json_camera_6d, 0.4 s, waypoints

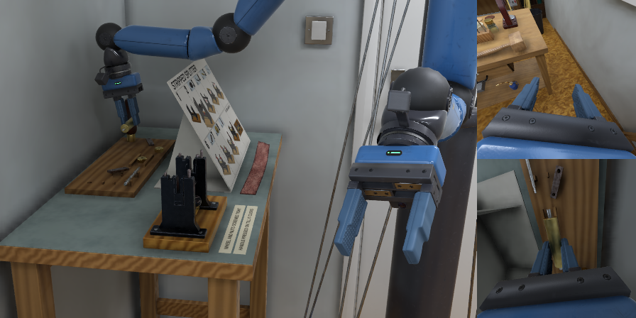R -290 -102 1510, 18 95 27, -98 14 17, 22. L 150 92 610, -37 77 -51, -82 -1 58, 66. Base. Camera 514, 1 -95 -32
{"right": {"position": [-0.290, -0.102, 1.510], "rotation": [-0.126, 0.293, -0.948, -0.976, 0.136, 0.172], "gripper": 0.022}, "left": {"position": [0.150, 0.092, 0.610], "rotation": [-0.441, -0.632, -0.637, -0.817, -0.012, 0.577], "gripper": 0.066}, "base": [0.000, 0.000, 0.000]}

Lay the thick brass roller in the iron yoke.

{"right": {"position": [-0.304, -0.085, 1.361], "rotation": [-0.126, 0.292, -0.948, -0.975, 0.140, 0.173], "gripper": 0.000}, "left": {"position": [0.150, 0.093, 0.609], "rotation": [-0.441, -0.632, -0.638, -0.817, -0.013, 0.577], "gripper": 0.066}, "base": [0.000, 0.000, 0.000]}
